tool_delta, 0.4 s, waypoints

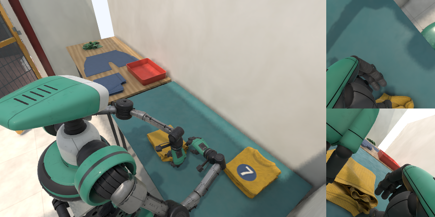R 141 853 615, -31 82 48, -44 -57 69, 24, tips 15 27 124, 21 66 125, 4 67 125, -13 67 122, -27 69 109. L 24 849 535, -31 84 45, -46 -55 70, 24, tips 15 -27 124, 21 -66 126, 4 -67 125, -13 -67 122, -27 -69 109. Base. Camera 1717, -1 66 75, 100 2 0

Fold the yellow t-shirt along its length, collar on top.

R512499496510500500499t500499500i500500500m500500500r500500500l500500500 L500539505535499500499t500500500i500500500m500500500r500500500l500500500 B500500500
